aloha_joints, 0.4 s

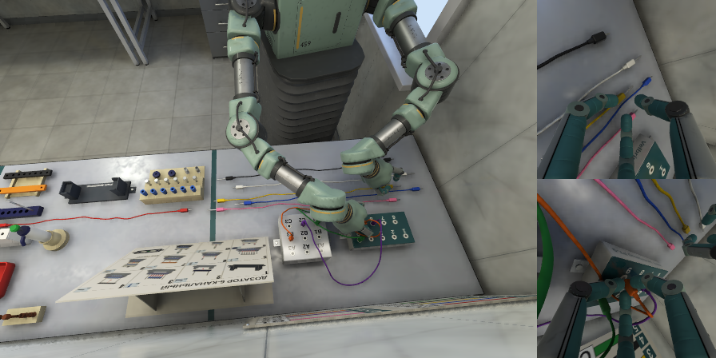R joints 69 18 -67 57 114 -77 -30, 658 -29 66, 13 60 -79, 12 78 61, 12, tips 0 -11 143, 14 6 143, -13 6 143. L joints 86 1 -113 71 124 -136 25, 546 129 54, 10 70 -71, 10 70 70, 28, tips 0 22 147, 19 -11 147, -19 -11 147. Torso joints 350. Base. Camera 784 -354 777, -44 12 -89, 27 96 0
[1.495, 0.019, -1.980, 1.247, 2.165, -2.365, 0.432, 0.20, 0.000, 0.022, 0.147, 0.019, -0.011, 0.147, -0.019, -0.011, 0.147, 1.208, 0.316, -1.170, 0.995, 1.984, -1.342, -0.525, 0.08, 0.000, -0.011, 0.143, 0.014, 0.006, 0.143, -0.013, 0.006, 0.143, 0.350, 0.000, 0.000, 0.000]

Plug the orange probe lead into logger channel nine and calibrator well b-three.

[1.495, 0.019, -1.980, 1.248, 2.165, -2.365, 0.433, 0.20, 0.000, 0.022, 0.147, 0.020, -0.012, 0.147, -0.019, -0.011, 0.147, 1.222, 0.316, -1.170, 0.991, 2.007, -1.366, -0.509, 0.10, 0.000, -0.015, 0.144, 0.017, 0.009, 0.145, -0.015, 0.008, 0.145, 0.350, 0.000, 0.000, 0.000]
